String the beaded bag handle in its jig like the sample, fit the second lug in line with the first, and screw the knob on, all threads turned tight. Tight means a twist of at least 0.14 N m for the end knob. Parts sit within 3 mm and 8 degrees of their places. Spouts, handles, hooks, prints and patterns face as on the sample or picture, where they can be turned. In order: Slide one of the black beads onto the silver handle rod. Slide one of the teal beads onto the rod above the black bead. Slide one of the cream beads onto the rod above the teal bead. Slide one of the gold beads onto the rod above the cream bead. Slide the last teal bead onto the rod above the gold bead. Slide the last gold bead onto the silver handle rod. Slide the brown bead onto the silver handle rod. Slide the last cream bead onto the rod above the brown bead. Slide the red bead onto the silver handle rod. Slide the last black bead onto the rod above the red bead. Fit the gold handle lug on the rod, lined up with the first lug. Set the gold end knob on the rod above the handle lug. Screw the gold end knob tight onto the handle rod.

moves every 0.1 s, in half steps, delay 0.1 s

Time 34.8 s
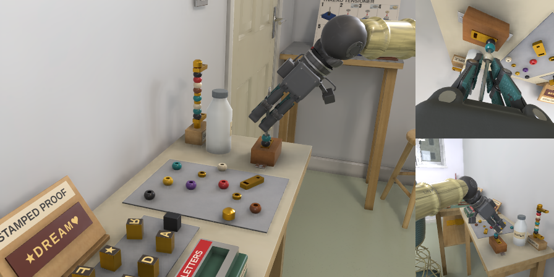C521 R532582478440578518471499404020e680547509

R501510498
hold
hold
hold
R498502499501500498510
R498502499501500498509
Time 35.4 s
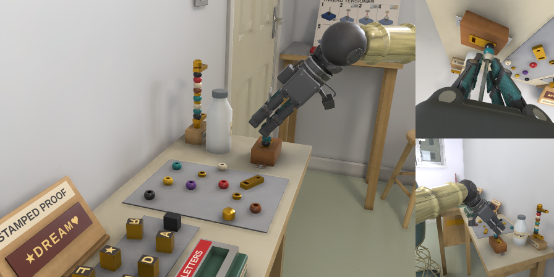C521 R533584477440578518471500404020e680548509

hold
hold
R512496494
R530492488
R548488477
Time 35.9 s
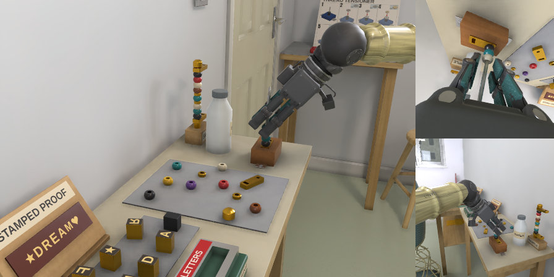C521 R533585477440578518471500404029e681548509

R559486462
R542488452
R505492448
R461500452
R429504458e411404515
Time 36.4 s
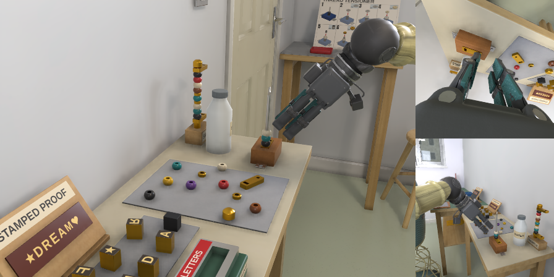C521 R543582467440578518471500404029e686553508

R410504466e390402511
R397504476
R392504483499500502496
R394504487
R397508486
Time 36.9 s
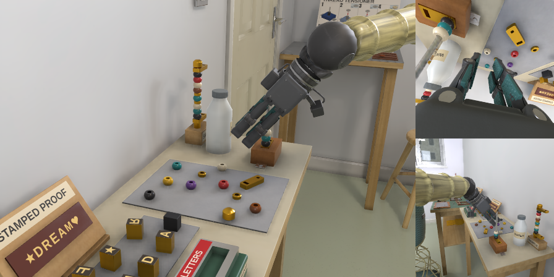C521 R522583459440578519471501404029e657527510

R403520486500500500500e392464490
R424530487
R456536491
R484528498
R494514501
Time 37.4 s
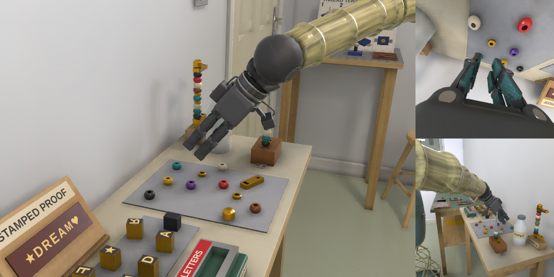C521 R497590455441578519470500404025e632518507

R497502500
hold
hold
hold
R500510497
R500522497
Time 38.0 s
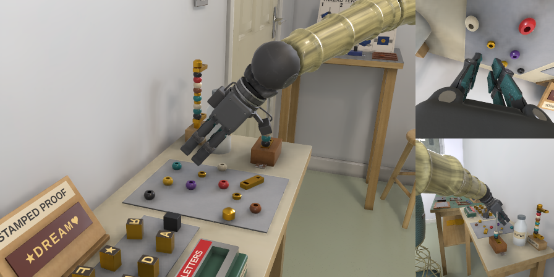C521 R496591455440578519471500404025e631519507

R501530498
R501530498
R501522498
R498514499
hold
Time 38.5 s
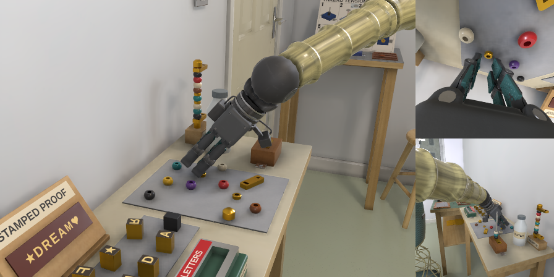C521 R497598455440578519471500404025e629521508

hold
R500500500
R500500500500500500484
hold
hold
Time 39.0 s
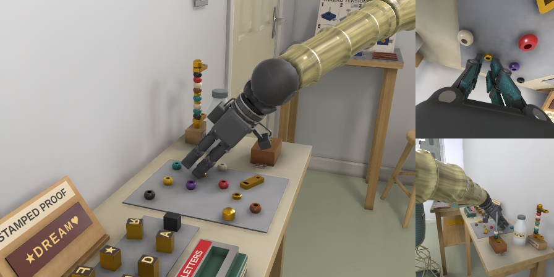C521 R496599455440578519471500404019e628521508

hold
R503488500
R504468501
R512442507499500502500e536492500
R526420515496500502500e563498503
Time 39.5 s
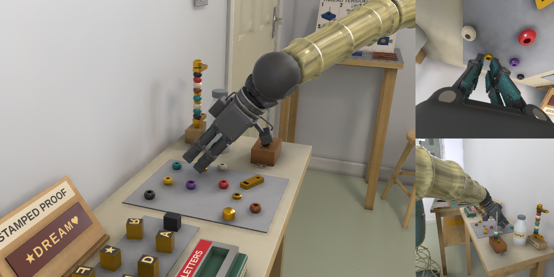C521 R497594455440578518471500404016e630520508

R542412525493500502500e583504503
R550412531493500502500e589512503
R553414533493500502500
R553414536493500502500
R556418535493500502500
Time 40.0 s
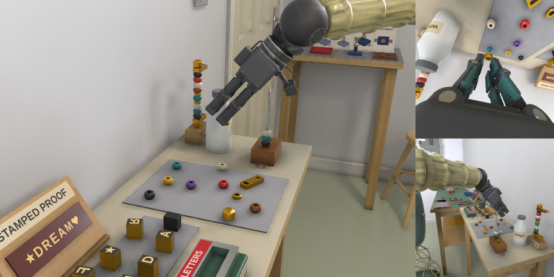C521 R508573462438577514471494405016e652522509

R562422535494500501500
R569436538494500501500
R577454541496500502500
R571474542496500502500
R550492533
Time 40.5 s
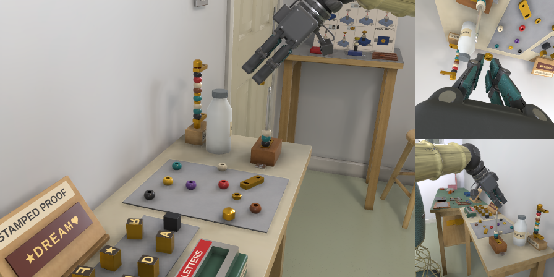C521 R529553474436576509471487405016e675535508

R524502521
R508504509
hold
hold
hold
hold
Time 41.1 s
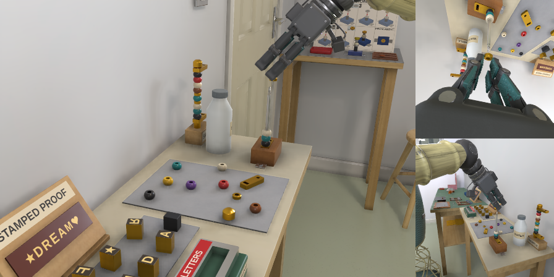C521 R534553478436577508471487405016e682543508

hold
hold
R500498497
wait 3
R497508498
R494514498
R492516501
R490516503
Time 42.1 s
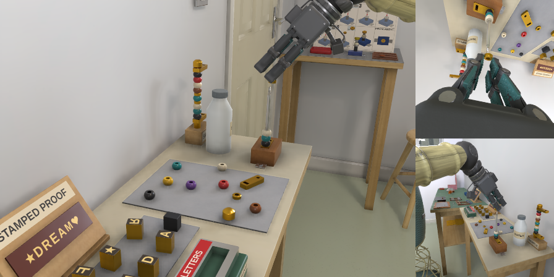C521 R533555478436577508471487405016e681543508

R494518501
R500518500
R503522500
R501528498503502500500
R498536493514502495500
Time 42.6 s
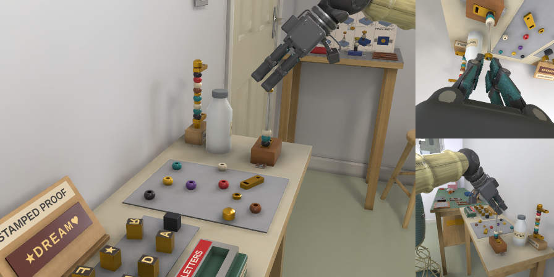C521 R533560479436577508471486405016e682544508

R497542488525500491500e476484505
R497550490519500492500e481496505
R500556497
R501554498
R501546498
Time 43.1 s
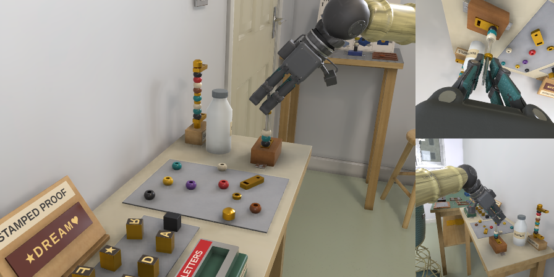C521 R532571477440578519470500405016e679544509

R500532497
R500518497
R501508498
hold
R498500499
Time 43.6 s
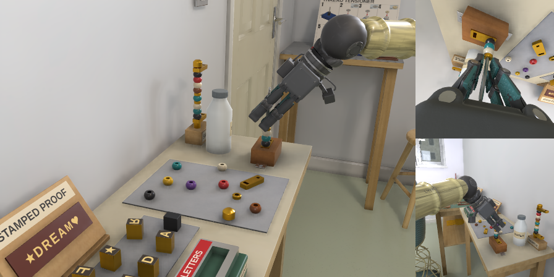C521 R532581477440578519470500405016e679547509

R498500499
hold
R500500497500500500513
hold
hold
